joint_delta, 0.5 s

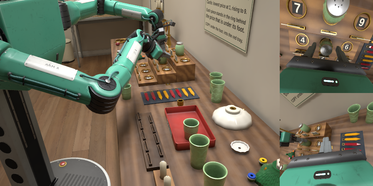R joints 63 -10 -78 84 23 -58 71, 566 340 948, 55 65 -53, 55 -76 -36, 0. L joints 92 86 -102 102 -98 72 -142, 511 578 888, 17 6 -98, 34 -94 1, 70. Torso joints 600. Base. Camera 697 -755 1313, -22 86 -46, 97 22 -6

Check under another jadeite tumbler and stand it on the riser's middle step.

L508564539626511578553500 B500500500
